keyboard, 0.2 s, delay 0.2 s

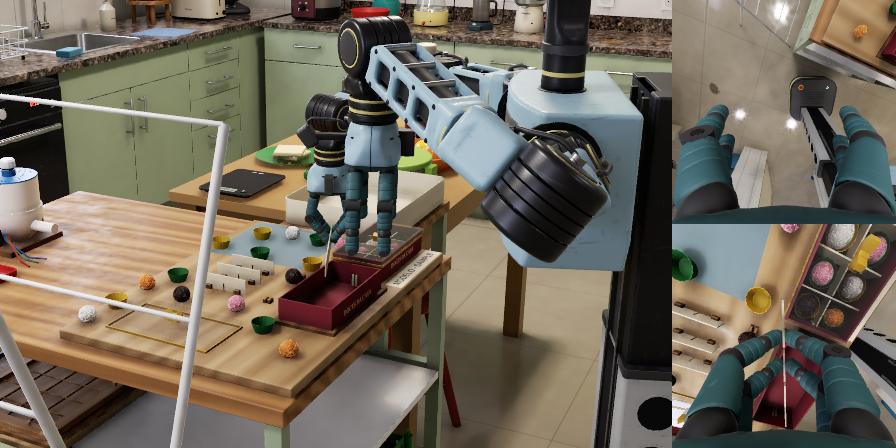R -8 596 1654, 0 100 6, 100 0 -7, 0, tips 19 -7 131, 19 7 131, -19 7 131, -19 -7 131. L 46 395 1117, 0 100 0, 11 0 99, 112, tips 19 66 131, 19 -66 131, -19 -66 131, -19 66 131. Base. Camera 708, 0 33 94, 100 0 0

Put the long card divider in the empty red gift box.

R> d3 f6 s13 e3 L> s1
